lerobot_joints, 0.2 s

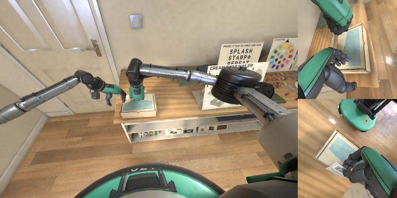R joints 76 20 -85 92 63 -85 -106, 507 -4 977, 76 -1 -65, -65 3 -76, 0, tips 14 41 124, 23 53 124, 6 53 125, -10 43 56, -22 42 51. L joints 58 51 -68 99 82 -60 -25, 472 139 938, -5 9 -99, -41 91 10, 62, tips 15 -9 124, 21 -85 125, 4 -85 126, -12 -86 121, -28 -88 110. Torso joints 347. Base. Head -6 48. Camera 94 -8 1399, 64 -7 -77, -11 -99 0
{"right_j1.pos": 76.1, "right_j2.pos": 19.7, "right_j3.pos": -85.4, "right_j4.pos": 91.8, "right_j5.pos": 62.9, "right_j6.pos": -85.2, "right_j7.pos": -106.4, "right_grip.pos": 0, "right_thumb_x.pos": 14.4, "right_thumb_y.pos": 41.3, "right_thumb_z.pos": 123.6, "right_index_x.pos": 23.4, "right_index_y.pos": 53.2, "right_index_z.pos": 124.5, "right_middle_x.pos": 6.3, "right_middle_y.pos": 52.6, "right_middle_z.pos": 124.8, "right_ring_x.pos": -10.0, "right_ring_y.pos": 43.4, "right_ring_z.pos": 55.6, "right_little_x.pos": -22.0, "right_little_y.pos": 42.0, "right_little_z.pos": 51.0, "left_j1.pos": 58.1, "left_j2.pos": 50.8, "left_j3.pos": -67.8, "left_j4.pos": 98.6, "left_j5.pos": 82.0, "left_j6.pos": -59.5, "left_j7.pos": -25.5, "left_grip.pos": 64, "left_thumb_x.pos": 15.2, "left_thumb_y.pos": -8.5, "left_thumb_z.pos": 124.1, "left_index_x.pos": 21.1, "left_index_y.pos": -85.3, "left_index_z.pos": 125.4, "left_middle_x.pos": 3.9, "left_middle_y.pos": -85.1, "left_middle_z.pos": 125.6, "left_ring_x.pos": -12.4, "left_ring_y.pos": -86.3, "left_ring_z.pos": 121.2, "left_little_x.pos": -27.7, "left_little_y.pos": -88.1, "left_little_z.pos": 109.5, "t1.pos": 346.5, "forward.pos": 0.0, "left.pos": 0.0, "turn_left.pos": 0.0, "pan.pos": -6.1, "tilt.pos": 48.1}

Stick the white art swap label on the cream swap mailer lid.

{"right_j1.pos": 74.8, "right_j2.pos": 20.5, "right_j3.pos": -87.2, "right_j4.pos": 93.2, "right_j5.pos": 61.2, "right_j6.pos": -82.8, "right_j7.pos": -105.2, "right_grip.pos": 0, "right_thumb_x.pos": 13.7, "right_thumb_y.pos": 48.4, "right_thumb_z.pos": 121.2, "right_index_x.pos": 22.1, "right_index_y.pos": 49.8, "right_index_z.pos": 123.1, "right_middle_x.pos": 5.5, "right_middle_y.pos": 49.6, "right_middle_z.pos": 122.6, "right_ring_x.pos": -10.1, "right_ring_y.pos": 43.7, "right_ring_z.pos": 55.4, "right_little_x.pos": -21.6, "right_little_y.pos": 42.0, "right_little_z.pos": 51.0, "left_j1.pos": 60.0, "left_j2.pos": 46.9, "left_j3.pos": -68.0, "left_j4.pos": 93.6, "left_j5.pos": 85.0, "left_j6.pos": -63.5, "left_j7.pos": -32.9, "left_grip.pos": 64, "left_thumb_x.pos": 15.0, "left_thumb_y.pos": -9.2, "left_thumb_z.pos": 124.2, "left_index_x.pos": 21.1, "left_index_y.pos": -84.8, "left_index_z.pos": 125.3, "left_middle_x.pos": 3.9, "left_middle_y.pos": -85.1, "left_middle_z.pos": 125.7, "left_ring_x.pos": -12.6, "left_ring_y.pos": -86.5, "left_ring_z.pos": 121.7, "left_little_x.pos": -27.7, "left_little_y.pos": -88.1, "left_little_z.pos": 109.5, "t1.pos": 347.0, "forward.pos": 0.2, "left.pos": 0.2, "turn_left.pos": 0.0, "pan.pos": -6.1, "tilt.pos": 48.1}
